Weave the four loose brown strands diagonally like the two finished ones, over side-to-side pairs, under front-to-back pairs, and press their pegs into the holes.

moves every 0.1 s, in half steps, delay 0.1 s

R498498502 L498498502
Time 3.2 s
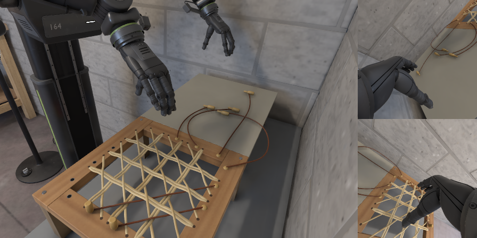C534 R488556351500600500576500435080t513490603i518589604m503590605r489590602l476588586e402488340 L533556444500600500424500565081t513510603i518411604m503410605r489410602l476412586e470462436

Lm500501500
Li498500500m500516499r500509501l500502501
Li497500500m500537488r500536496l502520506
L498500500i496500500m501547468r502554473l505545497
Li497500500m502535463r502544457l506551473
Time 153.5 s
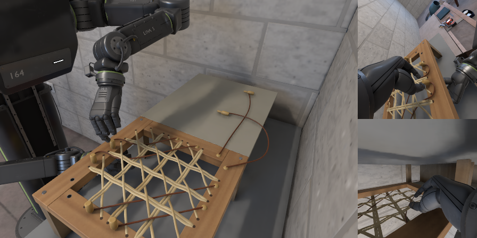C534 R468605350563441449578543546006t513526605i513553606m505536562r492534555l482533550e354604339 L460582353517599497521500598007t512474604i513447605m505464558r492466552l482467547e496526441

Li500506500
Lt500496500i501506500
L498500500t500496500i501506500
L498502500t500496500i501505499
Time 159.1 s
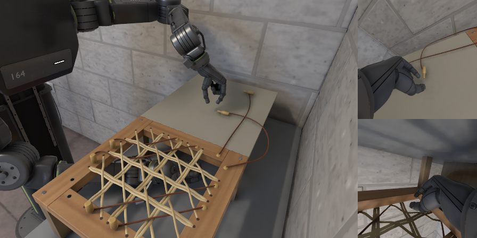C534 R515601340553430452585544529006t513526605i513553606m505536562r492534555l482533550e401599342 L528582400499599490400500504010t513477604i513445605m505464563r492466556l482467550e488528479

hold
L497504492500512500500
L497510484500526500500
L498516478500536500500
L498518478500540500500
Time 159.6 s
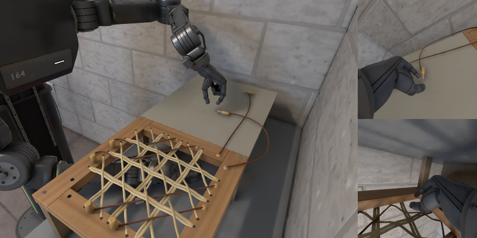C534 R515601340553430452585544529006t513526605i513553606m505536562r492534555l482533550e401599342 L528583399499599490400500509010t513477604i513445605m505464563r492466556l482467550e488529480

L497526484500528500500
L496532491500516500500
L497528494
L496516499
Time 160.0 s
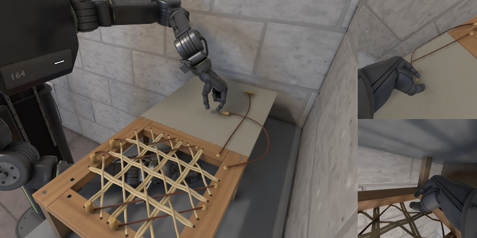C534 R515601340553430452585544529006t513526605i513553606m505536562r492534555l482533550e401599342 L528587396497599490403499526010t513477604i513445605m505464563r492466556l482467550e488530480

L500506510
L504500520
L509498525
L513498524
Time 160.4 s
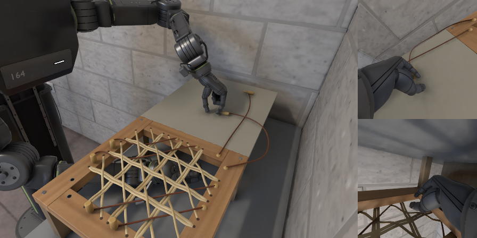C534 R515601340553430452585544529006t513526605i513553606m505536562r492534555l482533550e401599342 L529590397497599490404499527010t513477604i513445605m505464563r492466556l482467550e488532480

L516498521
L519498517
L521498512
L520494507e504494497
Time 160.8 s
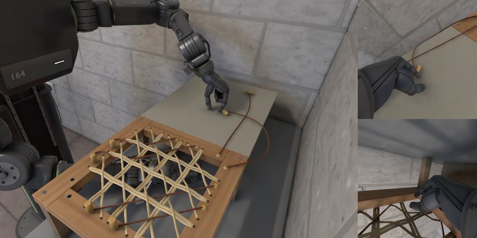C534 R515601340553430452585544529006t513526605i513553606m505536562r492534555l482533550e401599342 L532589401497599490404499527010t513477604i513445605m505464563r492466556l482467550e487532483

L507482503e500490498
L497468496e501482496
L512462486
L534462475
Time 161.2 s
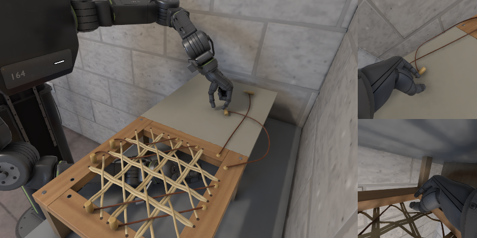C534 R515601340553430452585544529006t513526605i513553606m505536562r492534555l482533550e401599342 L534588402497599490404499527010t513477604i513445605m505464563r492466556l482467550e487530483

L536474477
L524484485
hold
L500496498500500498500
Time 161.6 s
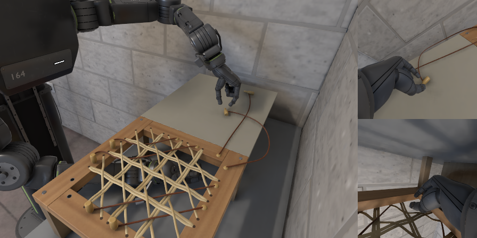C534 R515601340553430452585545529006t513526605i513553606m505536562r492534555l482533550e401599342 L539583399496599491404499527010t513477604i513445605m505464563r492466556l482467550e489528479

hold
hold
L499504494500488498500
L498510490500474498500
